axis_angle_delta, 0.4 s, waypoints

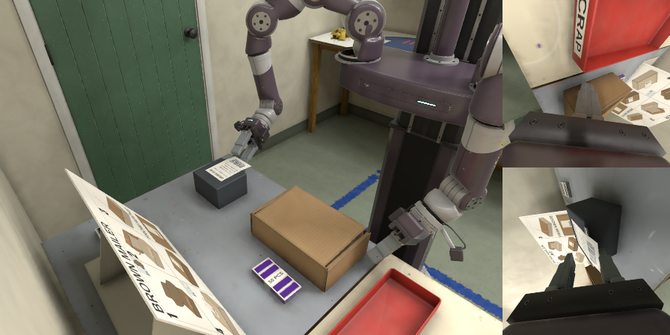R 429 -314 92, 89 30 -36, -37 0 -93, 44. L 429 152 45, 57 -38 -73, 79 0 61, 0. Base. Camera 960 357 643, -54 -62 -57, -74 67 -3

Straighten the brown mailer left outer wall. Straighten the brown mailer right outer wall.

right position: -2.8 2.4 -0.2; rotation: -0.69 0.70 -0.16 0.3; gripper: 3.8
left position: 0.0 -0.1 0.0; rotation: 0.01 0.84 -0.54 0.4
base: 0.0 0.1 0.0
